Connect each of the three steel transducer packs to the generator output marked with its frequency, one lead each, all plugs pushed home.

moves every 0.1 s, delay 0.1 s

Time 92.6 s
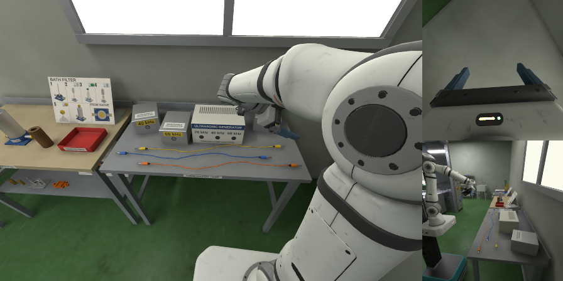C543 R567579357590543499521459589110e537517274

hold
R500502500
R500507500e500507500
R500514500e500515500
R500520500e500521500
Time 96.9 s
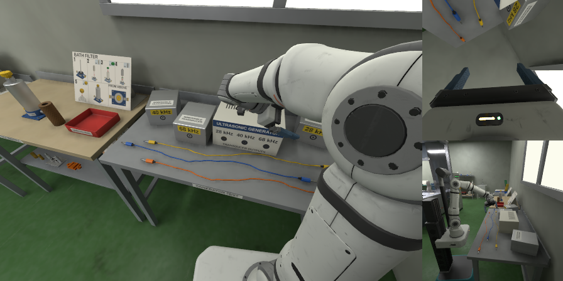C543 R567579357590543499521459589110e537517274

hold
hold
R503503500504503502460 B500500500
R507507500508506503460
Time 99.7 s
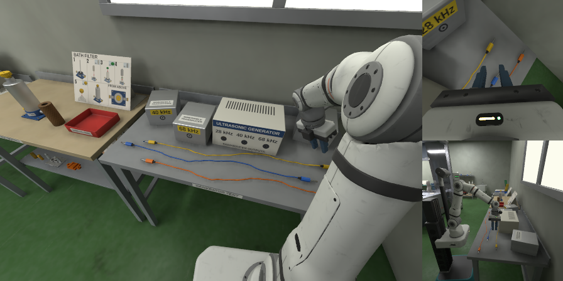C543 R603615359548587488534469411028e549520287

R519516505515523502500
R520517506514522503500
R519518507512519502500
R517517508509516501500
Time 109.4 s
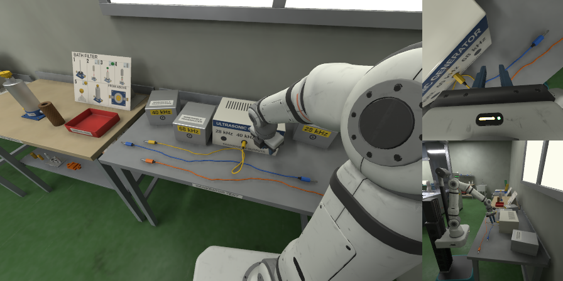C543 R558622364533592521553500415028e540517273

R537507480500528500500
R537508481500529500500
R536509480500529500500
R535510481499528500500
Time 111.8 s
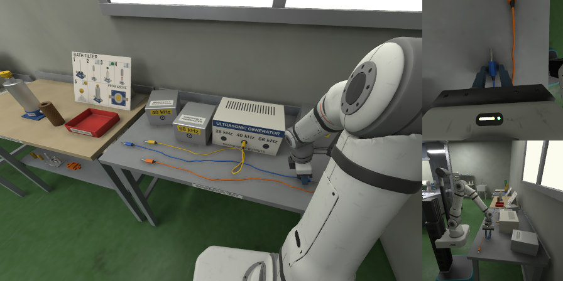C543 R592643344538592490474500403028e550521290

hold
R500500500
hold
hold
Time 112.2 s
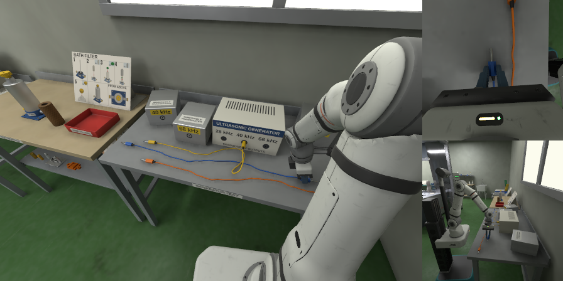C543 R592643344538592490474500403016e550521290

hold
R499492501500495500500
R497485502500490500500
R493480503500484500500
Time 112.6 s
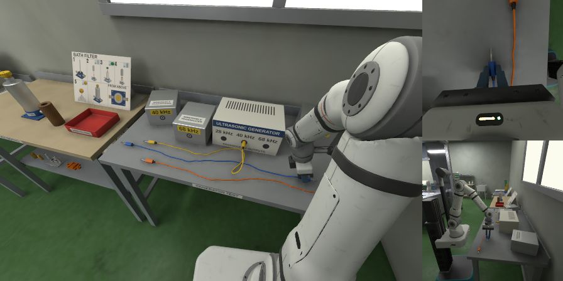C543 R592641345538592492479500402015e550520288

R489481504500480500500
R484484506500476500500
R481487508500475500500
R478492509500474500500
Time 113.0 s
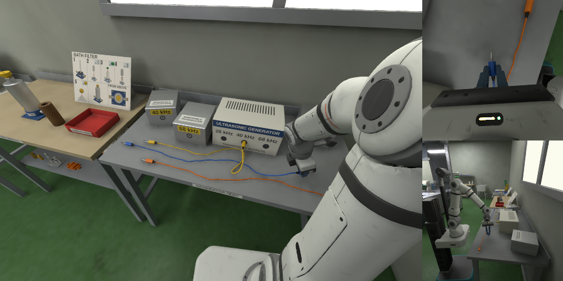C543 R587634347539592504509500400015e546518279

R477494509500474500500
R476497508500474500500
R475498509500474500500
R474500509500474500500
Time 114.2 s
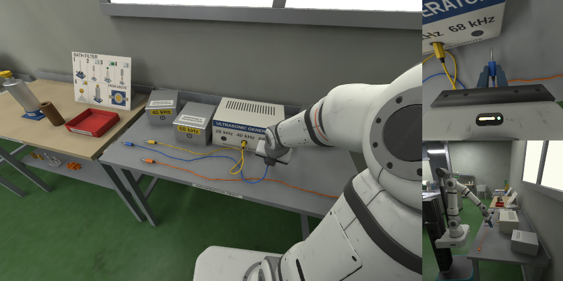C543 R557632359515592536592500462015e541516269

R496500508500492500500
R498500506500495500500
R499500504
hold
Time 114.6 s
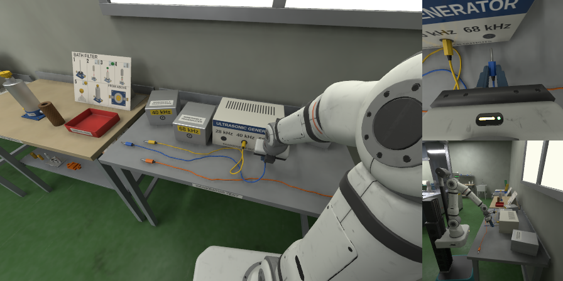C543 R555632363511592538596500473015e542516271

hold
hold
R502500506
R503501511
R504501513
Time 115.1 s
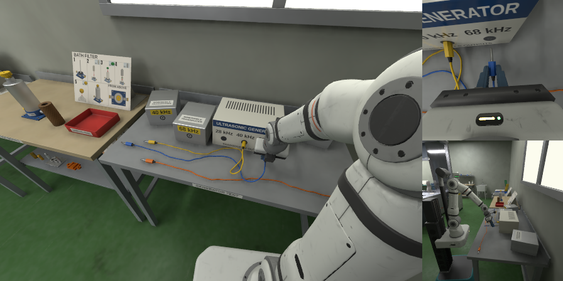C543 R556632365511592538596500473015e542517273

R503500511501500500500
R503499510
R503499511
R503500513
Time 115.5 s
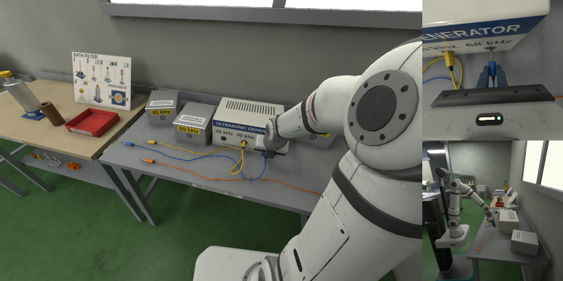C543 R557633369511592538596500473015e543517277

R505500515
R505499514
R505500515
R505500514
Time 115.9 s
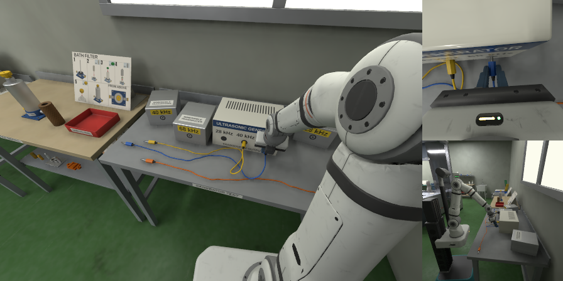C543 R558632374510592537596500473015e543518282

R505500514
hold
hold
R501500502
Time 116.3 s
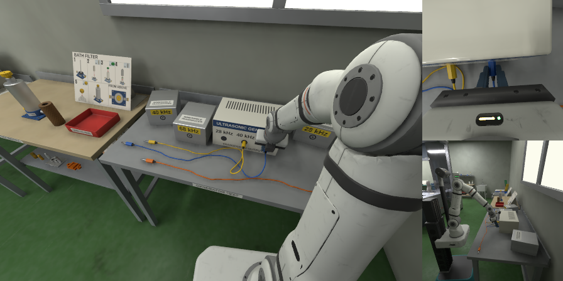C543 R559632376510592537596500473015e544519284

R500500498
R500500497
hold
hold
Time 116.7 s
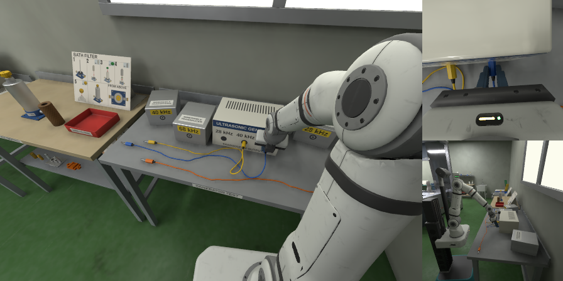C543 R559633376511592538596500473015e543518282

R500499497500500500513
hold
hold
hold
hold
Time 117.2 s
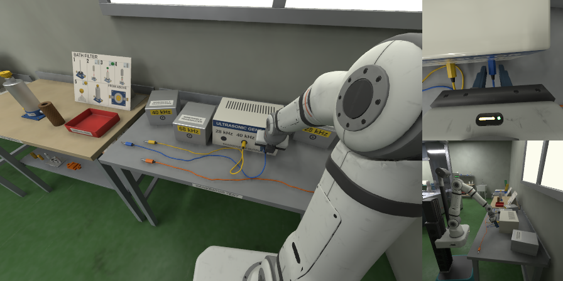C543 R559632375511592538596500473028e543518282

hold
R500500500
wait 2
R499489495500501500500
R499478490500503500500
R504470483500510500500
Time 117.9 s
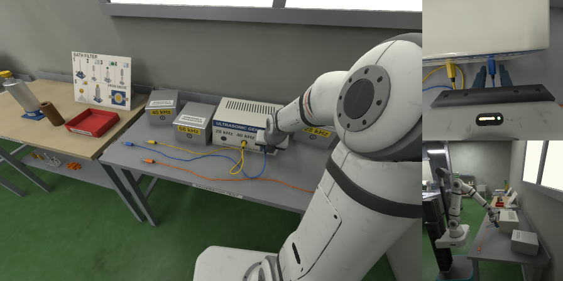C543 R559631374511592538596500473028e543518280

R511472479500517500500
R524482475500523500500
R535493472500527500500
R542500471500529500500
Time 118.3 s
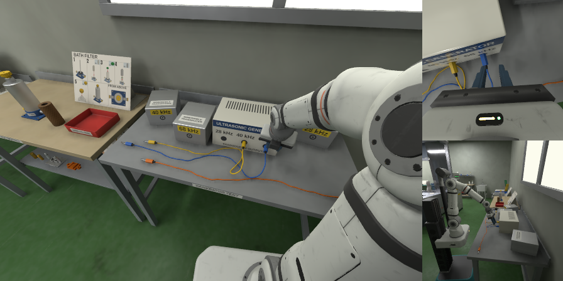C543 R563621366519592535588500453028e542516268

R543502470500529500500
R544503469500528500500
R544505469500528499500
R545506469500529499500
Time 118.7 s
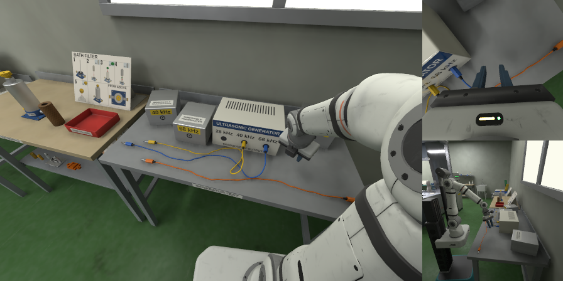C543 R581621354531592525562501422028e542516264

R545506469500529499500
R545507469499529500500
R544508469499529499500
R544510470500529499500
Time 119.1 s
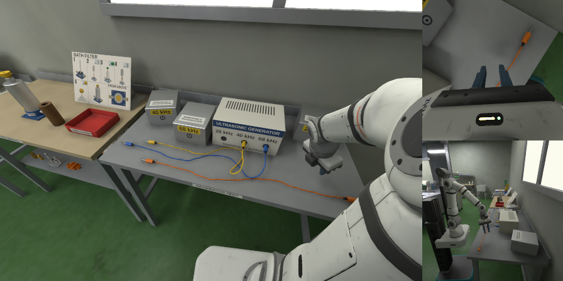C543 R599623341539591511526501403028e543516266

R542512471500528499500
R536513475499524499500
R529513481499519499500
R520512487500513500500
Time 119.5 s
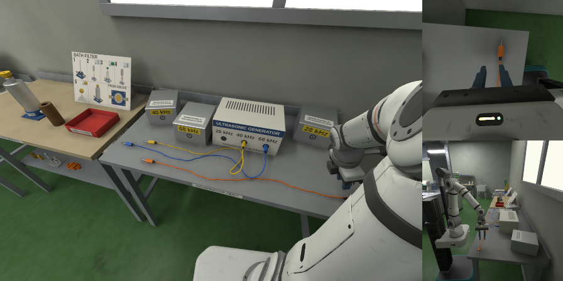C543 R615628329541591495487500401028e549517272

R513511491500509500500
R507508495
R503505498500502499500
R501502500500501500500
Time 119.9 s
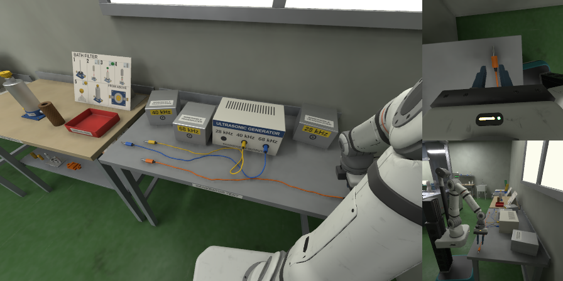C543 R622632325540591489473500404028e554518277

hold
hold
hold
R502504497500497500500
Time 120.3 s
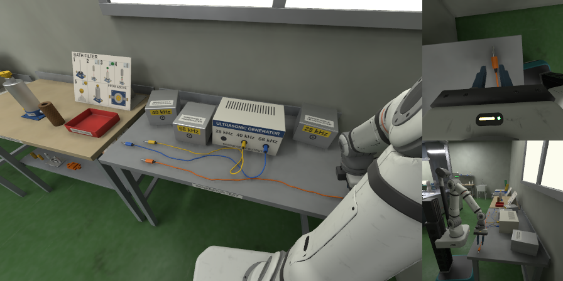C543 R622633325540591489472500404028e554518277

R504509494500495500500
R506515494
R506519496
R505518498500499500500
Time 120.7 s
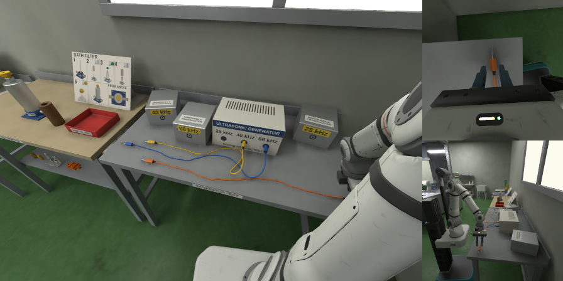C543 R623636323540591490476500403028e556519278

R503513499
R501508499
R501505500
hold
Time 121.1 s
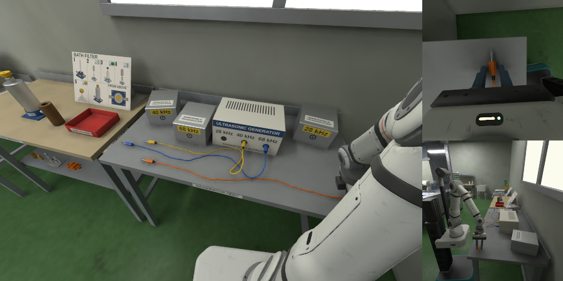C543 R625642323540591491477500403028e560520281

hold
R500500500500500500472
hold
hold
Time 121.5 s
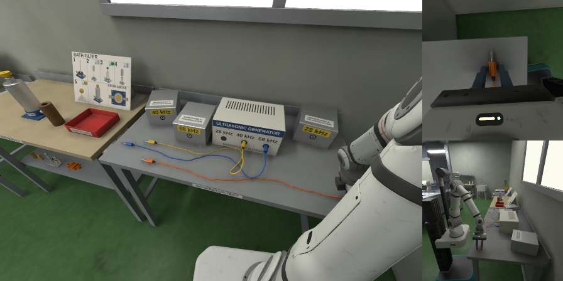C543 R625643323540591491477500403027e560520282

hold
hold
hold
R500491502500496499500
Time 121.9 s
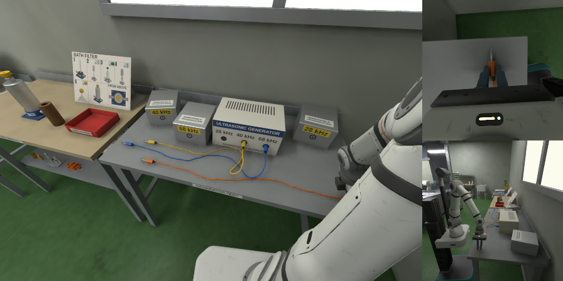C543 R625643323540591491477500403015e560520282

R499483506500490499500
R496478513500485500500
R494480520500481500500
R492484527500477500500
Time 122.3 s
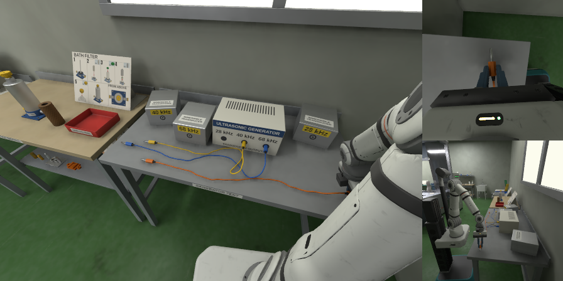C543 R624636327542591497493500400015e556519278

R490488532500475500500
R489492536500475500500
R488496538500475500500
R487499539500475500500
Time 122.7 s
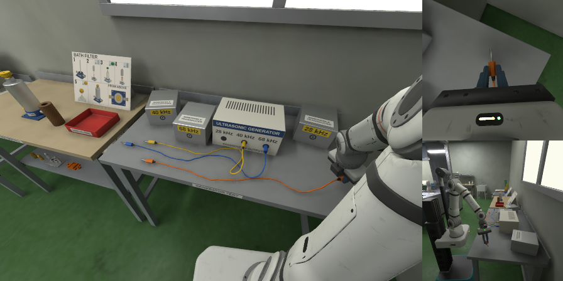C543 R620632340540591511528500404015e553518277

R486499540500474500500
R486500541500474500500
R487501541501475500500
R488501542501475500500
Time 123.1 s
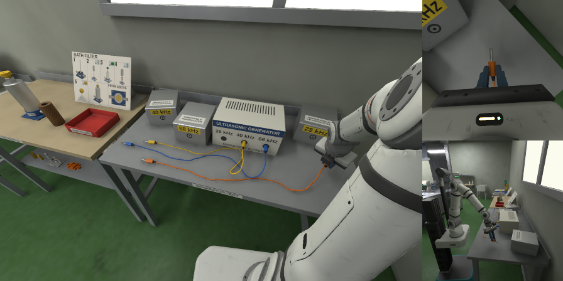C543 R615632357533591525561499420015e555519281

R489501541500475500500
R491501536500478500500
R494501530500482500500
R498500522500488500500
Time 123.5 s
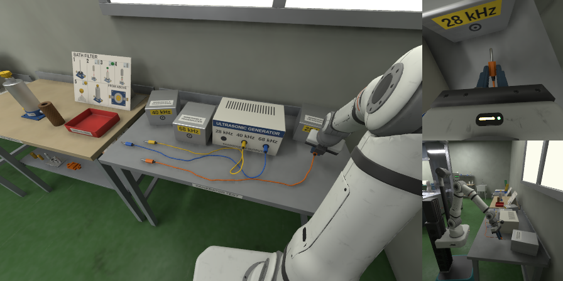C543 R610632373523591534583500444015e558522289

R500500515500492500500
R501500509
R501499505500498500500
hold
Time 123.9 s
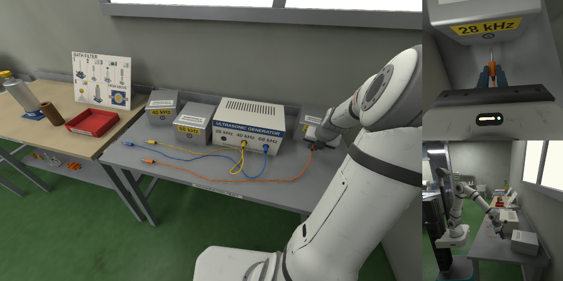C543 R610632379520591537588500453015e560523293

R501500500
hold
hold
hold
R502500505
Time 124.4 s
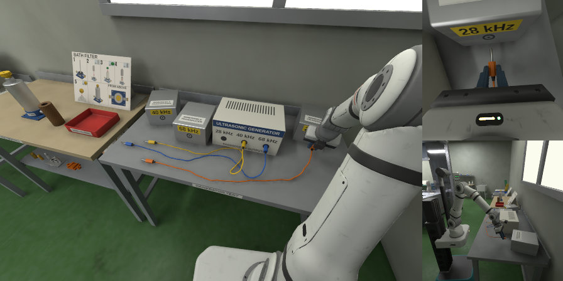C543 R611632379520591537588500453015e561524293

R504501510500499500500
R505501512
R505500510
R505499510
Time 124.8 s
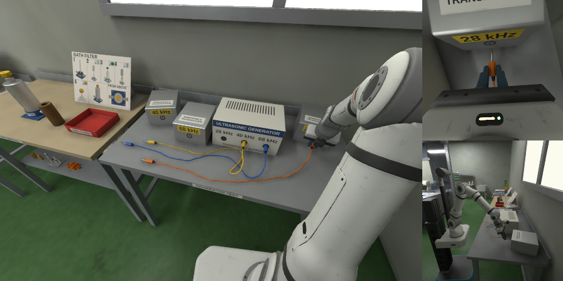C543 R612633383519591537589500454015e562525296

R505499511
R506499512
R507500512
R507500512
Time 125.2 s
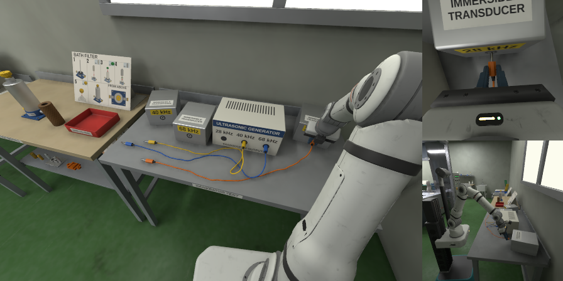C543 R614633387519591536589500454015e564527299

R507500513
R507500511
R507500512
R505500508
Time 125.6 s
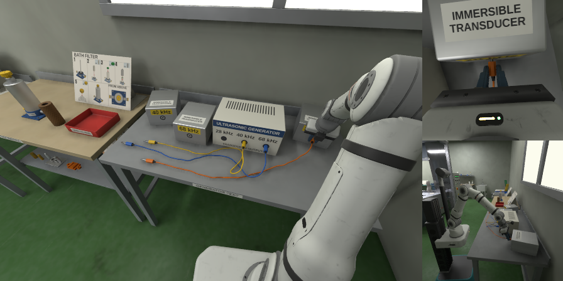C543 R616633391518592536589500454015e566528302

hold
hold
R504500506
R505500508
hold
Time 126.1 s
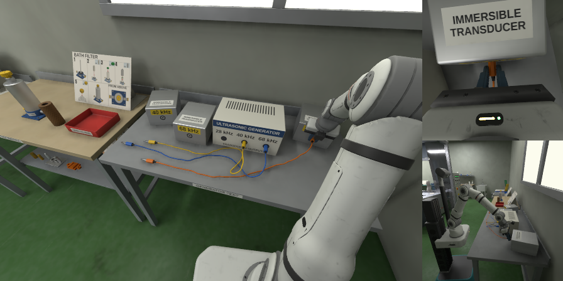C543 R617632392518592536589500454015e566529304

hold
R502500503
R500500499
R500500498502501499500
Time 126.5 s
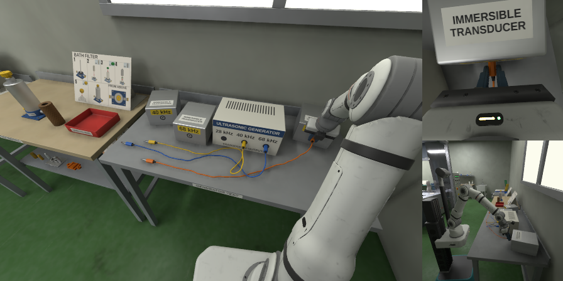C543 R616633392518592536589500454015e566529303

hold
hold
R500500498500500500513
hold
hold
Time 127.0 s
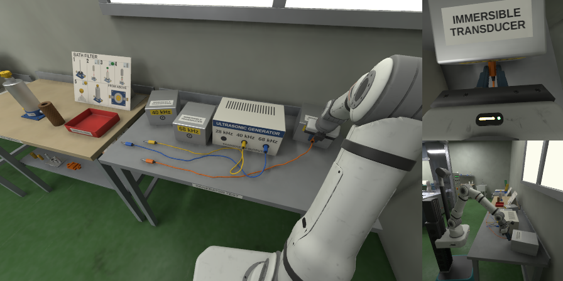C543 R616633391519591537589500454015e566529302

hold
hold
hold
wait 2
R497489495500499500500
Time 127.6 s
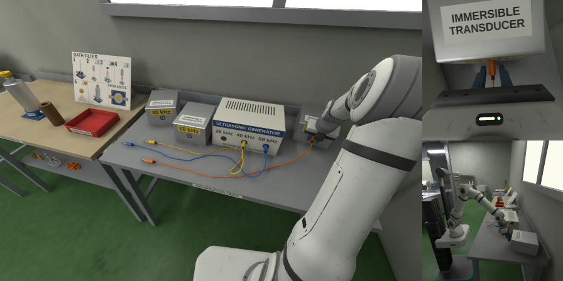C543 R616633391519591537589500454028e566528302

R494477490500497500500
R485467485500490500500
R475465482500483500500
R460468479500478500500
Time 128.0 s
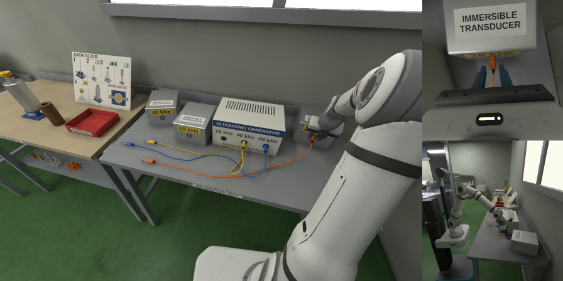C543 R613625388517591538592500460028e562525296

R449472477499476500500
R442476476499476500500
R441478477499476500500
R440479476499476500500
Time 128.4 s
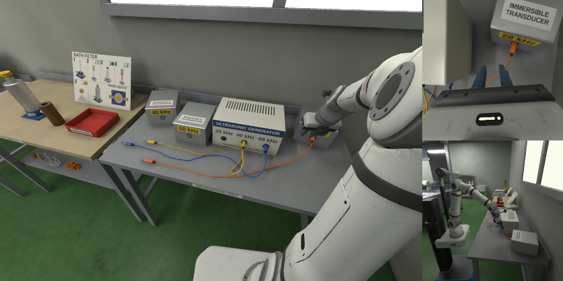C543 R594613378504591541600499491028e552519280

R440480477499476501500
R440481477499476501500
R440481477499476501500
R438483477499477501500
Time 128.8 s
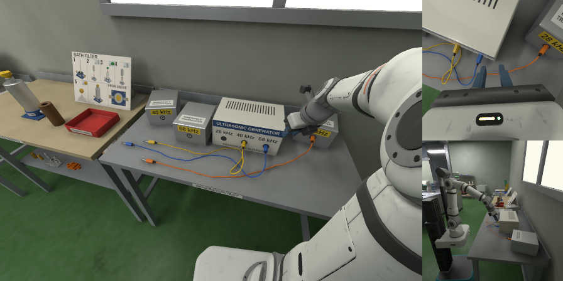C543 R570604369490591540597499525028e543516265

R438484479500477500500
R437487481500477500500
R436490483499478501500
R435494485499479501500
